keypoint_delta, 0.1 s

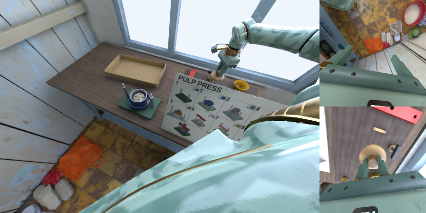R 343 418 489, 0 100 -1, -10 1 99, 25. L -599 226 -122, 0 100 0, -88 0 -47, 110. Base. Head -28 58. Camera 557, 0 85 53, 100 0 0

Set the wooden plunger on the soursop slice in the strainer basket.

R435495492499499504500499494 L500500500 B500500500 E501500
